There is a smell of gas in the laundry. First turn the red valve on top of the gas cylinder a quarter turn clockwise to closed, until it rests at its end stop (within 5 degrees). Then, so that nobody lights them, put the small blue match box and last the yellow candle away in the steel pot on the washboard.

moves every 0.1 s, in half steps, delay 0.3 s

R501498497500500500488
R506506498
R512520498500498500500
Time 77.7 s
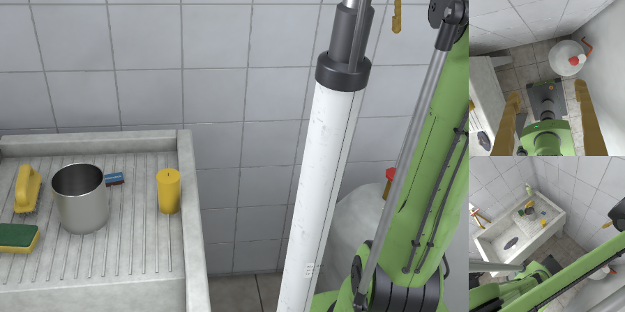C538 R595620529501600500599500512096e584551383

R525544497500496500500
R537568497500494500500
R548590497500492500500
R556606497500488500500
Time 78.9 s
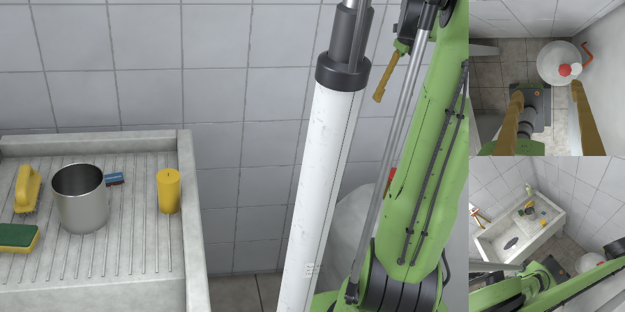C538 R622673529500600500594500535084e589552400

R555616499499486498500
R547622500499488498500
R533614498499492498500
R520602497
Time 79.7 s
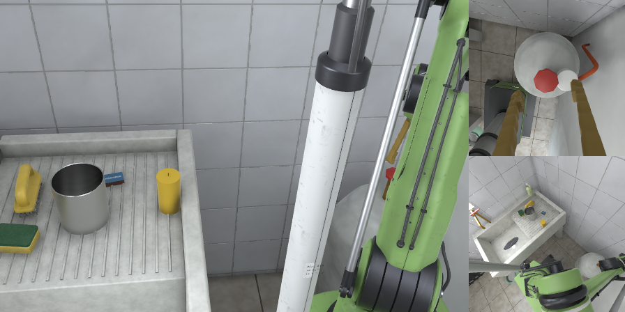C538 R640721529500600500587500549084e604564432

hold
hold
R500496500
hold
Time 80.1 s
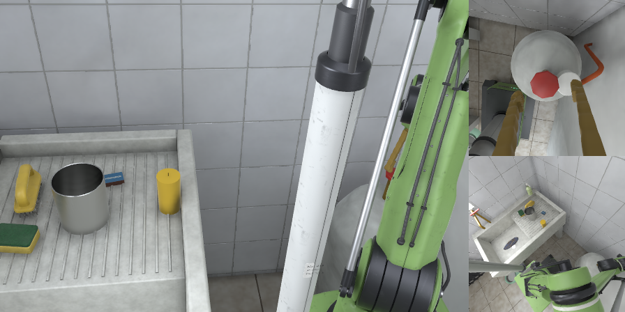C538 R640725528500600500587500549084e605565435

hold
R501496497
R501494497
hold
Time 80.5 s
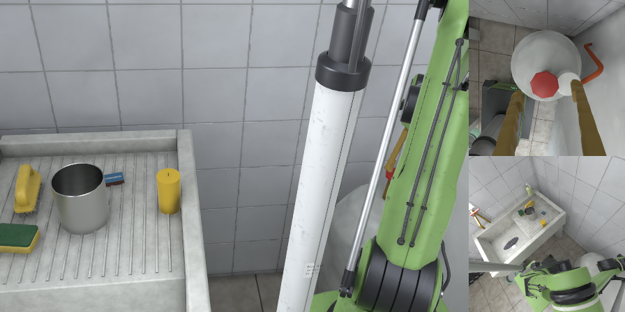C538 R640725529500600500587500549084e605565435

hold
R499500498
R497510499
R497524499
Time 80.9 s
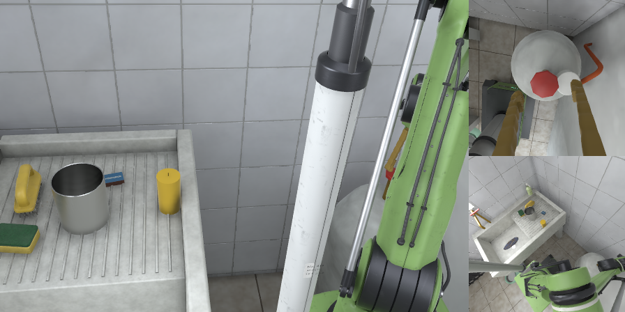C538 R640725528500600500587500549084e605565435

R497542497
R497552497502500499500
R497548499
R499534498
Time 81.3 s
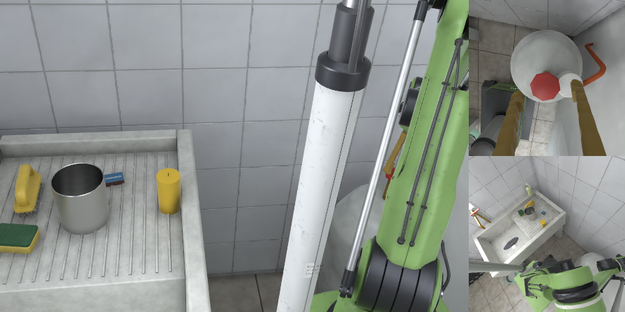C538 R639730528500600500587500549084e607567439

R499516498
hold
hold
hold
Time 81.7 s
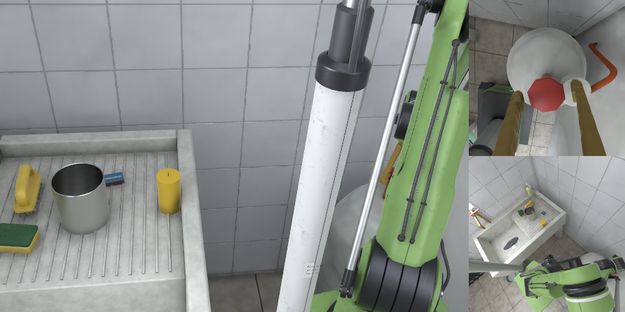C538 R639738528500600501587500549084e608571444

R501498497500500500461
hold
hold
hold
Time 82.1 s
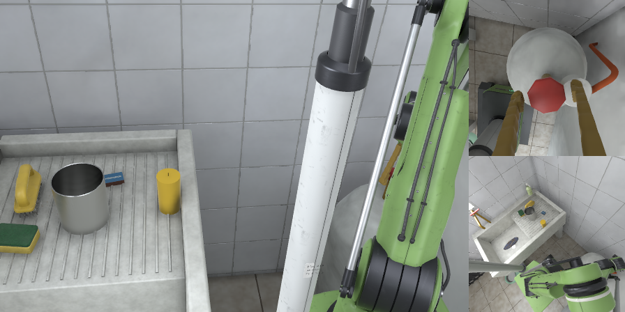C538 R639738528500600501587500549084e608571444

hold
hold
hold
hold
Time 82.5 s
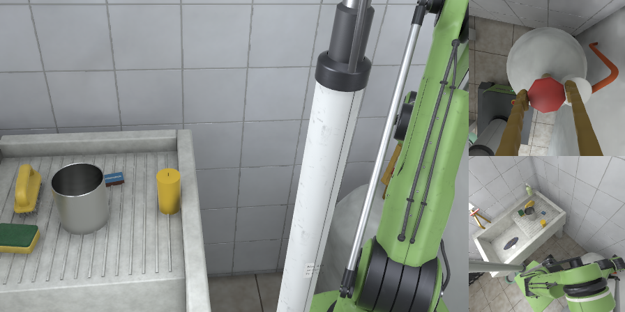C538 R639738528500600500587500549065e608571444

hold
R500498500500510500500
R500498500500524500500
R500498500500542500500
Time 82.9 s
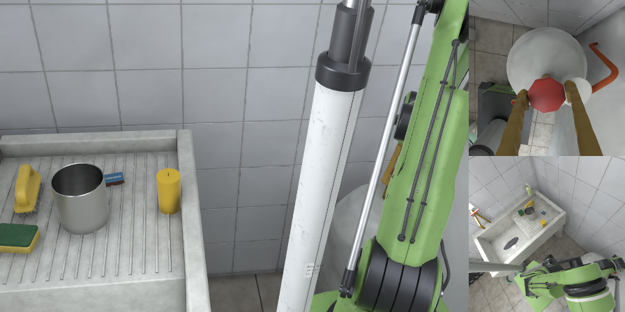C538 R639738528500600500587500549064e608571444

R500498500500556500500
R502498499500568500500
R502498499500578500500
R502498499500582500500
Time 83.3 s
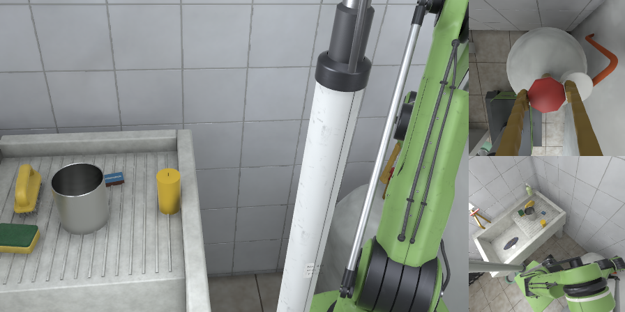C538 R639738528500600500597500523064e608571444

R502498499500582500500
R502498499500578500500
R502498499500576500500
R502498499500570500500
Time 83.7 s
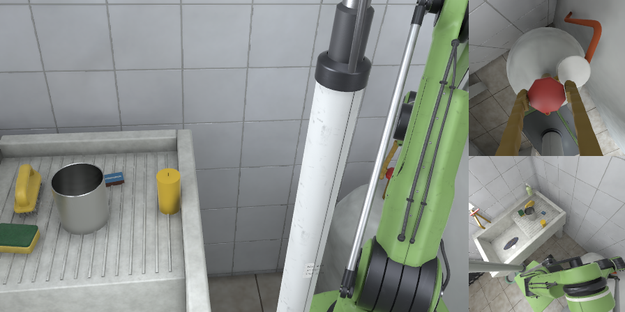C538 R639738528501600500594499466064e608571444

R502498499500562500500
R502498499500550500500
R502498499500540500500
R502498499500530500500
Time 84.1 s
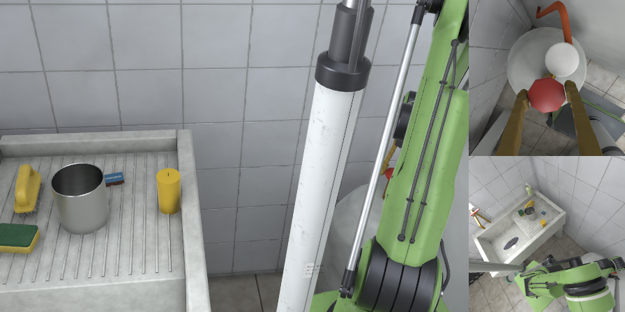C538 R639738528501600500567499425064e608571445

R502498499500520500500
R502498499500510500500
hold
hold
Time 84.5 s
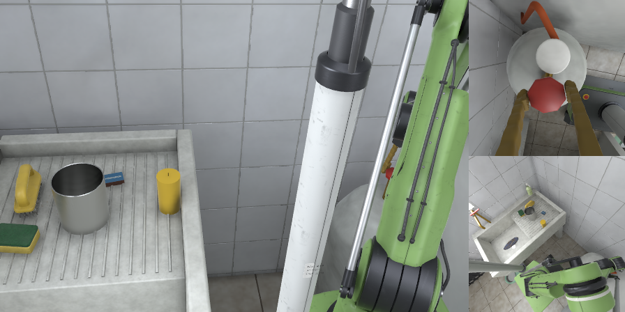C538 R639738528501600500549499413064e608571445

R502498499500506500510
R502498499500506500509
hold
hold
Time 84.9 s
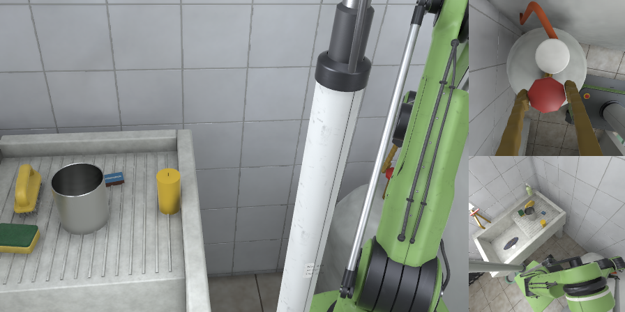C538 R639738528501600500549499413064e608571445

hold
hold
R499490498
R499474498
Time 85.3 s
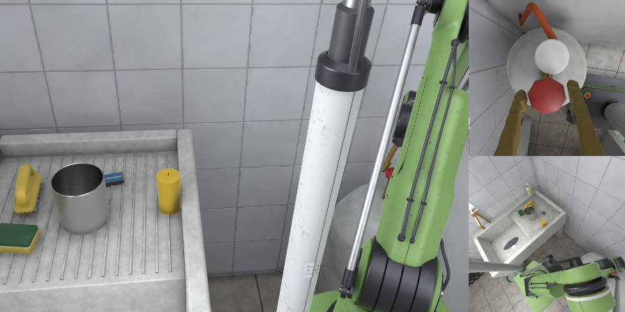C538 R639738528501600500547499412073e608571445

R495448498
R488420496
R468402495500498500500
R444394493500496500500
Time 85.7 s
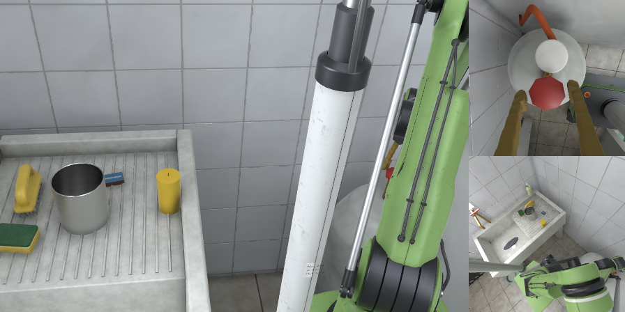C538 R639733528501600500546499411073e606568441

R417402490500490500500
R395420487500484500500
R382444485501478502500
R370464483501474502500
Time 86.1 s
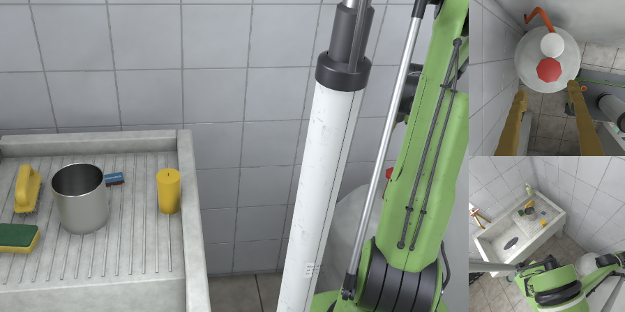C538 R627712527501600499550499413073e597559424

R364476483501470502500
R362484484501468502500
R364488483499466503500
R362488482499464504500
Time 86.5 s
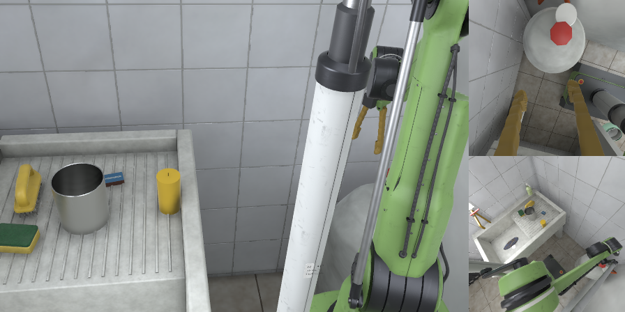C538 R601703524502600500565498424073e588555412

R362490484499462504500
R362488484499462504500
R362488484499462504500
R364488483499460504500
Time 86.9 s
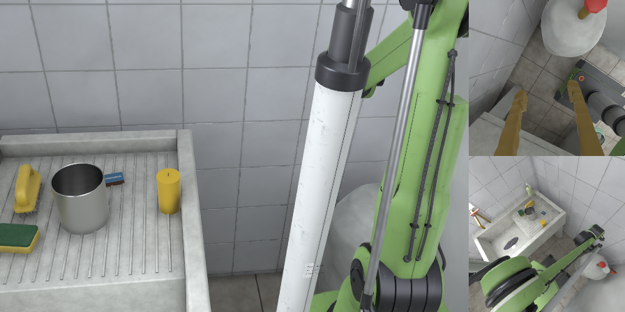C538 R572701521502600499582498443073e582554408

R362488482501460504500
R362490482501460502500
R363490482499460503500
R362490484499462504500
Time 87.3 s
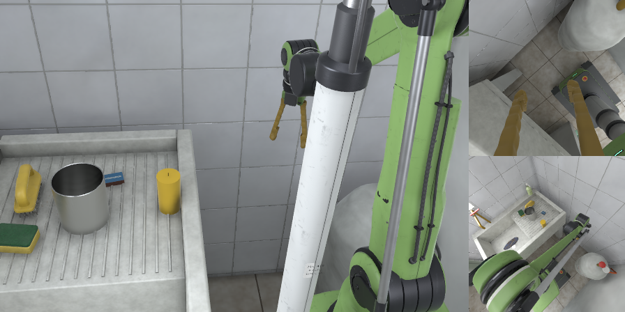C538 R543699518502600500595498468073e576554407

R362488484499464504500
R364488483499466504500
R364490483499466503500
R362490484499468503500
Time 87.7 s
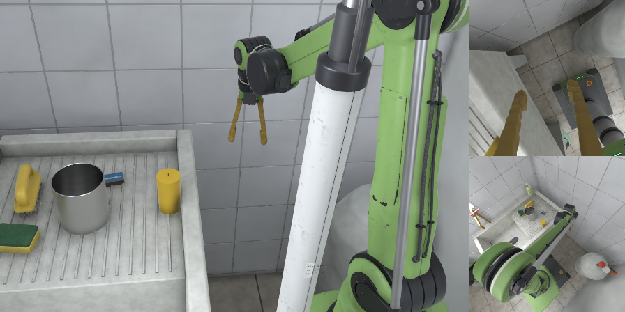C538 R514697515502600500600498496073e569555409

R362490484499472503500
R362488482499474504500
R363490482499478504500
R362490484499482503500
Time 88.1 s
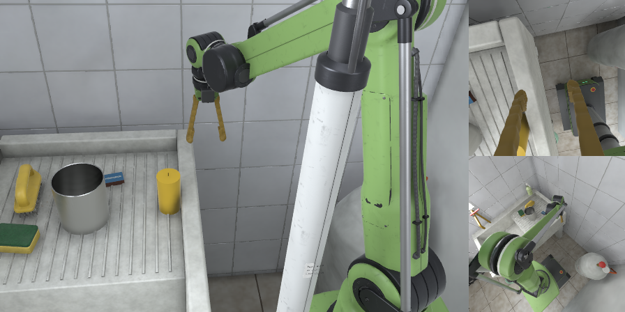C538 R486694512502600500598499519073e558558414

R362494484499490503500
R364498483
R375508484
R388524485
